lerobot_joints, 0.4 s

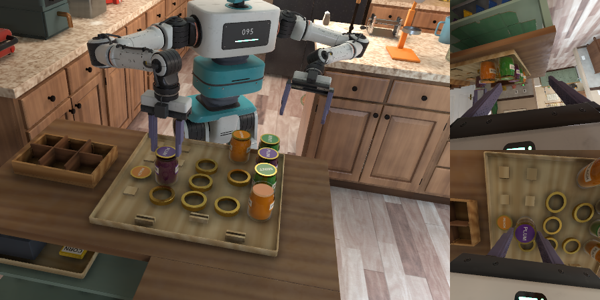R joints 88 70 -77 92 89 -101 65, 455 -439 1017, 0 -1 -100, 69 72 -1, 62. L joints 73 56 -82 133 38 -41 48, 477 36 1049, 60 -64 -47, 73 68 0, 128. Torso joints 393. Base. Camera 1337 -789 1636, -71 44 -54, 48 87 8
{"right_j1.pos": 88.1, "right_j2.pos": 70.0, "right_j3.pos": -77.0, "right_j4.pos": 91.5, "right_j5.pos": 89.3, "right_j6.pos": -101.3, "right_j7.pos": 65.1, "right_grip.pos": 48, "left_j1.pos": 72.6, "left_j2.pos": 56.5, "left_j3.pos": -81.7, "left_j4.pos": 133.3, "left_j5.pos": 37.9, "left_j6.pos": -41.0, "left_j7.pos": 48.0, "left_grip.pos": 100, "t1.pos": 393.1, "forward.pos": 0.0, "left.pos": 0.0, "turn_left.pos": 0.0}

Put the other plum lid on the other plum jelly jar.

{"right_j1.pos": 87.5, "right_j2.pos": 69.9, "right_j3.pos": -77.2, "right_j4.pos": 91.1, "right_j5.pos": 89.4, "right_j6.pos": -100.8, "right_j7.pos": 64.7, "right_grip.pos": 60, "left_j1.pos": 72.6, "left_j2.pos": 56.5, "left_j3.pos": -81.7, "left_j4.pos": 133.4, "left_j5.pos": 37.9, "left_j6.pos": -41.0, "left_j7.pos": 48.0, "left_grip.pos": 100, "t1.pos": 393.1, "forward.pos": 0.0, "left.pos": 0.0, "turn_left.pos": 0.0}
